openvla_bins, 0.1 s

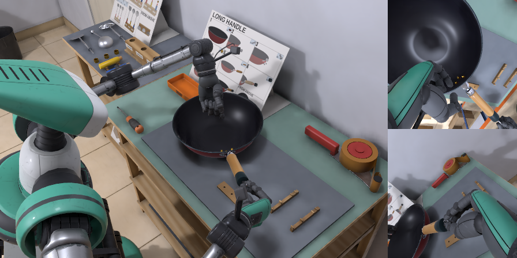R 140 153 973, -16 -40 90, 97 10 21, 0, tips 14 38 124, 25 51 126, 6 52 125, -10 43 56, -22 42 51. L 87 -39 1158, 19 89 -42, -13 -41 -91, 5, tips 18 -32 107, 18 -62 108, 6 -44 74, -10 -41 66, -21 -39 60. Base. Camera 952, -8 -73 -68

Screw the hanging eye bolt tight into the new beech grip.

128 128 128 122 113 164 0 128 128 128 128 128 128 128 128 128 128 128 128 128 128 128 128 128 128 128 128 128 13 128 128 128 128 128 128 128 128 128 128 128 128 128 128 128 128 128 128
